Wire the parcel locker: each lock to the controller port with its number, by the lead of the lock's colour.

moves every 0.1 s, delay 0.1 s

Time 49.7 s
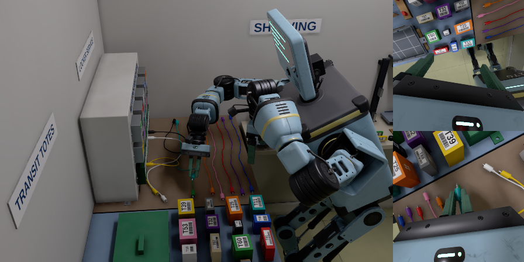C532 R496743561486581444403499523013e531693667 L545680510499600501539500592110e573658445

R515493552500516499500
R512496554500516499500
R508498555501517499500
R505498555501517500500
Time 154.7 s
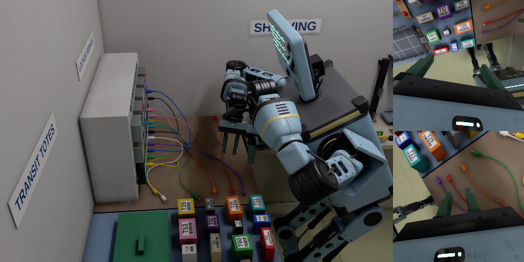C532 R534735575487582444402500522032e539690682 L545680510499600501539500592110e573658445

R527526467500484500500
R517524465500485500500
R508520470500489500500
R503515478500494499500
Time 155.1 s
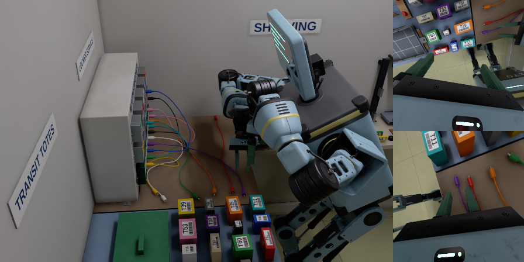C532 R545746561500582443400500499032e531697667 L545680510499600501539500592110e573658445

R500508488
hold
hold
hold
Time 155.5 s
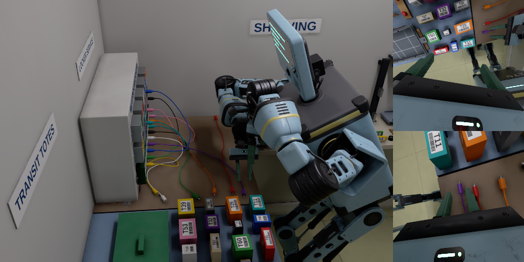C532 R545749557503582443400500496032e529698664 L545680510499600501539500592110e573658445

hold
R498511495500499501500
R497521490
R498524489499499500500
R499520491499499500500e499510491
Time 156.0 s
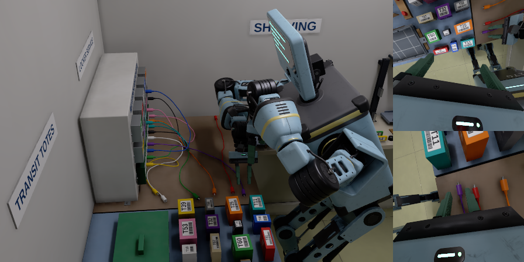C532 R544755554503582443400500494032e529703661 L545680510499600501539500592110e573658445

R500515494e499507493
R500510496e499505495
R501506498e500504497
hold
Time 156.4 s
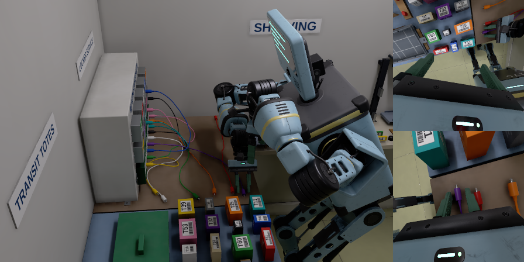C532 R544761552503582442400500494031e529705658 L545680510499600501539500592110e573658445

R500501500500500500468
hold
hold
hold
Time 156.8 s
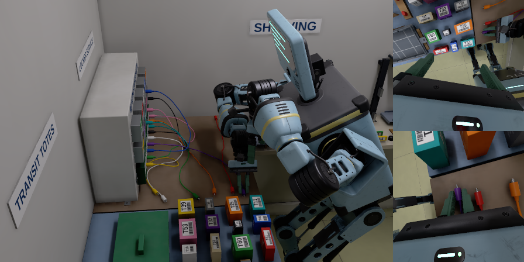C532 R544761552504582442400500494014e529706658 L545680510499600501539500592110e573658445

hold
hold
R499486501500504500500
R497471502500508500500
R494463507500512500500
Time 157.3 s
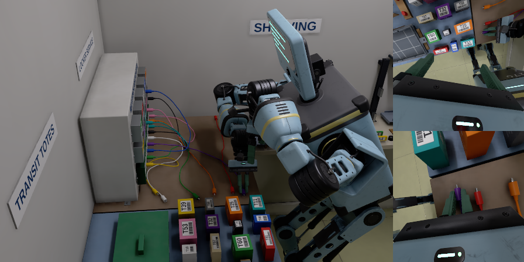C532 R544757552501582442400500498013e528703659 L545680510499600501539500592110e573658445

R490464513500516500500
R480468515500518500500
R470473515500518500500e503481513
R465477515500518500500e504483512
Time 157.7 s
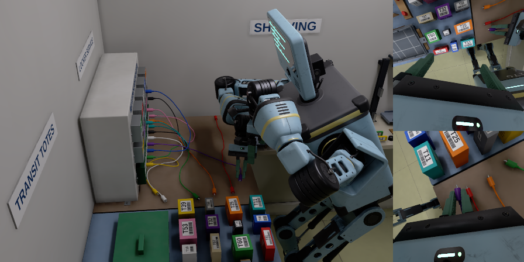C532 R537742557487582444402500522013e529695664 L545680510499600501539500592110e573658445

R464479514500518500500e504485510
R464480514500518500500
R464481515500517500500
R463481515500517500500
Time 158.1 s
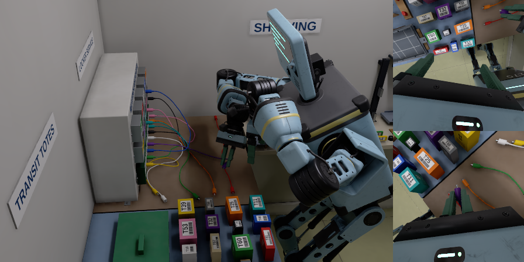C532 R521733563472582449412500548013e531689669 L545680510499600501539500592110e573658445

R463481515500518500500
R463482516500518500500
R463483517500518500500e501487501
R464484518500518500500
